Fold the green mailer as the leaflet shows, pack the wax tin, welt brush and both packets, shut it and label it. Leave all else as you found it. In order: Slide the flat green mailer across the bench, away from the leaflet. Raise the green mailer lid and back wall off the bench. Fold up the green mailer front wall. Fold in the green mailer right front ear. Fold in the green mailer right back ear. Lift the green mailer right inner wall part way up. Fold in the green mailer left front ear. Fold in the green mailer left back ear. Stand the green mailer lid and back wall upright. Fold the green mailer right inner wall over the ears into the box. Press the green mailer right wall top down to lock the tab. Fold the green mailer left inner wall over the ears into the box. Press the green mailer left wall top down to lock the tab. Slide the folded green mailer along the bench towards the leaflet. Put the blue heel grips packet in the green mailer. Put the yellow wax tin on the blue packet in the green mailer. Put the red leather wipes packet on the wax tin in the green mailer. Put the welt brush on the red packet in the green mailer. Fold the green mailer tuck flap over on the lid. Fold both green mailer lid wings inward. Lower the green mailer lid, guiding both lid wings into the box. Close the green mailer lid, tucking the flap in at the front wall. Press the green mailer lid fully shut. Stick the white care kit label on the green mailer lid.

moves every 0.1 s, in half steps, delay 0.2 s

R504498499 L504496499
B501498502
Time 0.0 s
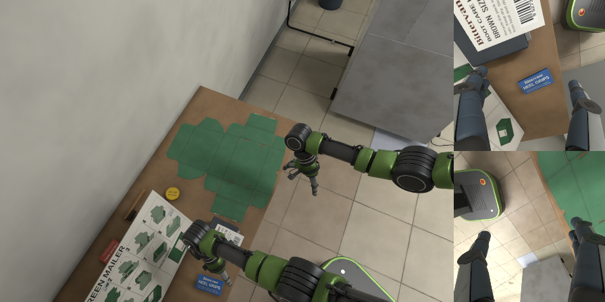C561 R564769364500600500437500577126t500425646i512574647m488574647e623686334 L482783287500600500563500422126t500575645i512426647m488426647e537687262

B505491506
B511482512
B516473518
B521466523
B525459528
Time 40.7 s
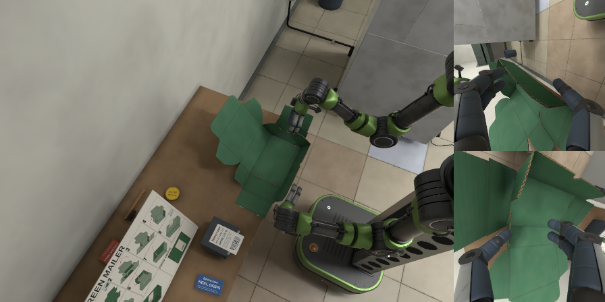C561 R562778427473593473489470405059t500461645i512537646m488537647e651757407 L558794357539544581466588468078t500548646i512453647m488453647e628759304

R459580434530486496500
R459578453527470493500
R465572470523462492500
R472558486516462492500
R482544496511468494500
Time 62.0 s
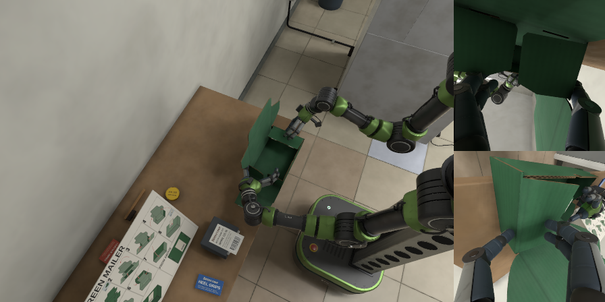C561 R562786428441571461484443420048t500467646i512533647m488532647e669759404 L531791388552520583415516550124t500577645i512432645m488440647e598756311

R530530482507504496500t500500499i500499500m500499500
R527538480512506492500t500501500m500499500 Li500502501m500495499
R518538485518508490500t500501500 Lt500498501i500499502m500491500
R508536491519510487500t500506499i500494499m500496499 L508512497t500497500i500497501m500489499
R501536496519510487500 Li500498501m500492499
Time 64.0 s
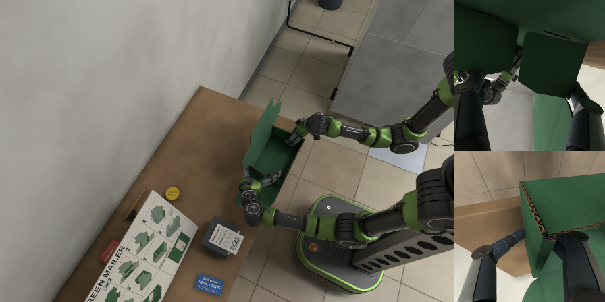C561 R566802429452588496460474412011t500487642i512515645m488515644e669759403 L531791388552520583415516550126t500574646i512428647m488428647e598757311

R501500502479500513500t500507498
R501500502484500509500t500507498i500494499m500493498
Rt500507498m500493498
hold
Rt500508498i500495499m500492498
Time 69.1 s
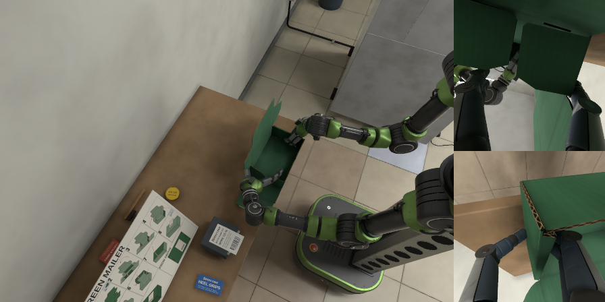C561 R565801429455589502459482410004t500489642i512510644m488511645e669759403 L531787385552521583415513550126t500576645i512428648m488426647e600757310

L460490423i500499499
L463488426503498501500t500495500i500503499m500505500
L472478448516486509500t500494500i500504499
L487466473530470520500
L499456490540456525500t500495500i500504500m500504500
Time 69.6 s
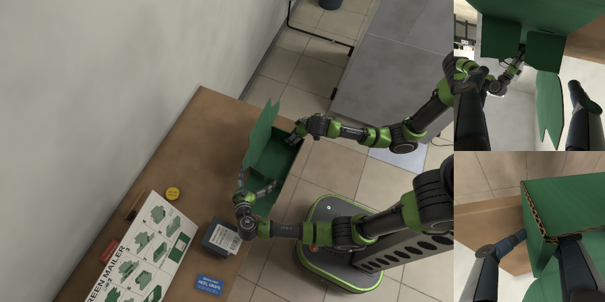C561 R565801429455589502459482410004t500489642i512510644m488511645e668759403 L523785371550519585413511549124t500572646i512430647m488430647e595756307

L505450496542444524500t500495500i500505500m500504500
L511448494540438520500t500495500i500505500m500504500
L515450495535432516500t500495500i500505500m500503500
L522456497526428508500t500495500i500504500m500504500
L530466503515426499500t500495500i500505500
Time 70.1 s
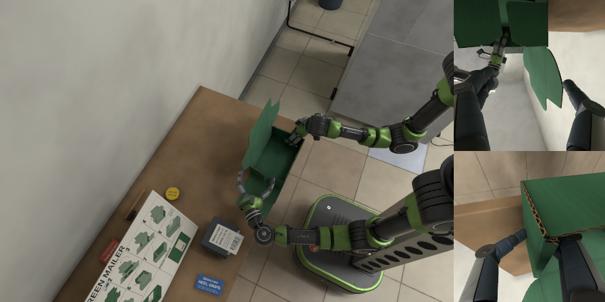C561 R565801429455589502459482410004t500489642i512510644m488511645e668759403 L522775370515501599402487515110t500564646i512437647m488436647e616759305

L539482516495428491500t500496500i500505500m500503500
L544496532478434486500t500496500i500505500m500503500
L546504542466444486500t500495500i500505500m500503500
L540506546460452486500i500505500m500503500
L534500546460460486500t500495500i500505500m500503500
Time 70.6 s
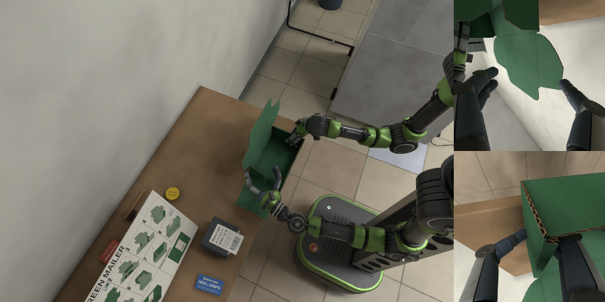C561 R566801429455589502459482410004t500489642i512510644m488511645e668759403 L528772375469505595405489470098t500557646i512444647m488441647e641756297

L528492546462466487500t500495500i500505500m500503500
L525486549470470480500t500495500i500505500m500504500
L524486553477474474500t500495500i500505500
L523490556487478466500t500495500i500505500m500504500
L525498557493484460500t500495500i500505500m500504500
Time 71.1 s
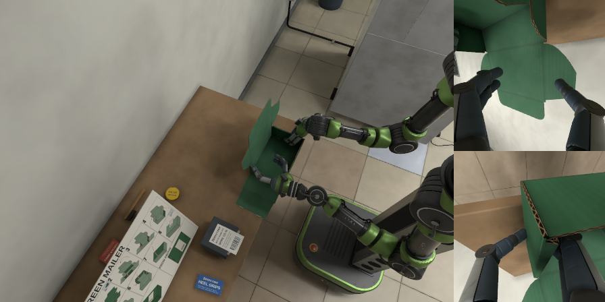C561 R565801429455589502459482410004t500489642i512510644m488511645e668759403 L533771384450530581414490451085t500550646i512451647m488445647e638756288

L524504559501490458500t500495500i500505500
L524508559502496455500t500495500i500505500m500504500
L525510561504500454500t500495500i500505500m500504500
L525512561506502454500t500495500i500505500m500504500
L525512561506504456500t500495500i500505500m500504500
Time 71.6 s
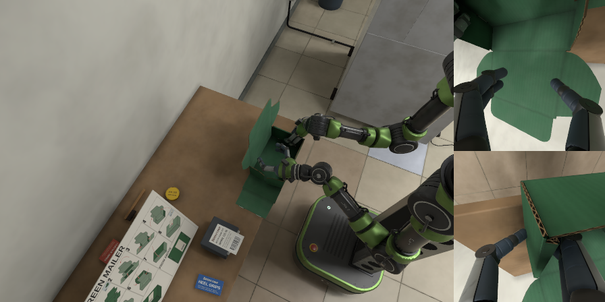C561 R565801429455589502459482410004t500489642i512510644m488511645e668759403 L537772396455545577418513444071t500543646i512458647m488450647e628758294

L523512562506506456500t500495500i500505500m500504500
L525512561504508456500t500495500i500505500m500504500
L525512561504508454500t500495500i500505500m500504500
L525510561502510455500t500495500i500505500m500505500
L524508559502510455500t500495500i500505500
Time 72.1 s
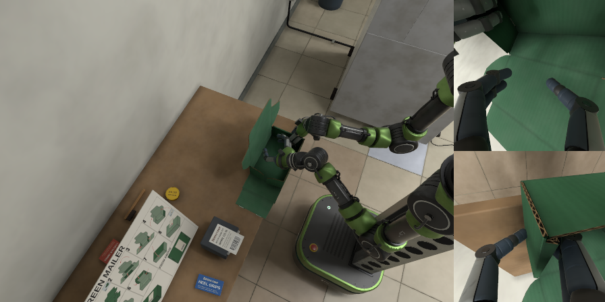C561 R565801429455589502459482410004t500489642i512510644m488511645e668759403 L542775408473553580424539448058t500535646i512465647m488456647e620759305

L525506557500512456500t500495500i500505500m500505500
L524506553498512456500t500495500i500505500m500505500
L525506551496512457500t500495500i500505500m500505500
Ri500491497m500487495 L524504547496512457500t500495500i500505500m500505500
L523502543494514458500t500495500i500505500m500505500
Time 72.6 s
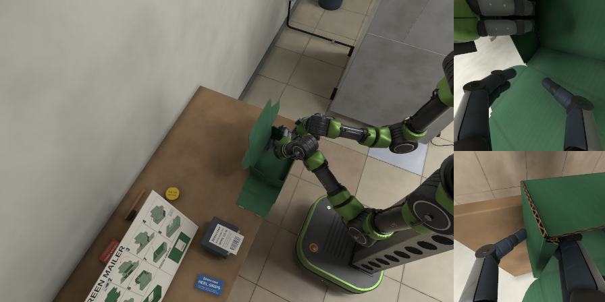C561 R565801429455589502459482410004t500489642i512510644m488511645e668759403 L547777421497558581437562453042t500527646i512473647m488463647e611758316

L522500539492514456500t500495500i500505500m500505500
L520498534491512459500t500495500i500505500m500505500
L518496528490512463500t500495500i500505500m500506500
L515496518491510472500t500495500i500505500m500506500
L511496515491508478500t500495500i500505500m500506500
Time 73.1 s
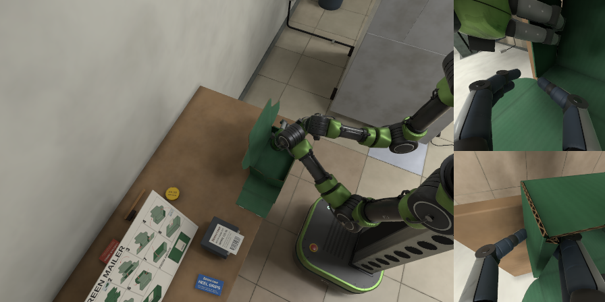C561 R565802429455589502459482410004t500489642i512510644m488510645e668759403 L552778428521560577452575454027t500520646i512480647m488471647e602755327

L511502515t500495500i500505500m500506500
Rm500486494 L513506521t500495500i500505500m500506500
L516512522t500495500i500505500m500506500
L517512526i500505500m500506500
L517514526m500506500
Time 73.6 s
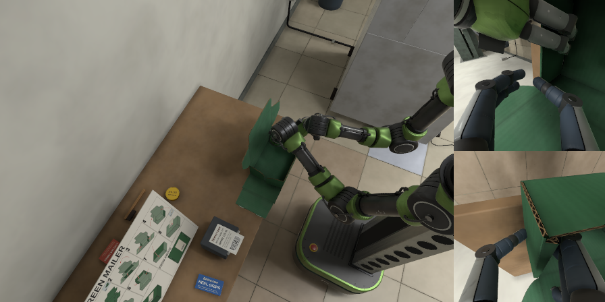C561 R565801429455589502459482410004t500489642i512510644m488510645e669759403 L554778431527561575457577453013t500513646i512486647m488478647e598753332

L516514524m500506500
L512510517m500506500
Lm500506500
L503500503
hold
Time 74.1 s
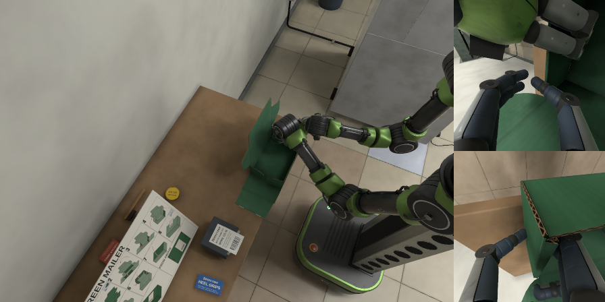C561 R565802429455589502459482410004t500489642i512510644m488510645e669759403 L556781436527561574457577453005t500511646i512490647m488487647e599752334

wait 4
L501498497
L503498495
hold
hold
L501498497
hold
